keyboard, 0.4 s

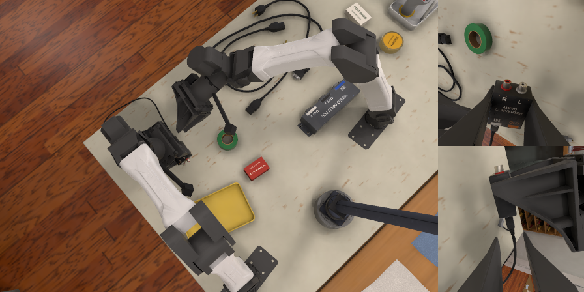R -142 943 317, -74 50 -44, -39 -86 -32, 30. L -146 967 247, 32 86 39, -73 49 -48, 39. Camera 1070, -5 96 27, 100 5 0

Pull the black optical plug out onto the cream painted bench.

R> a21 f13 s13 k1 q1 l1 L> x5
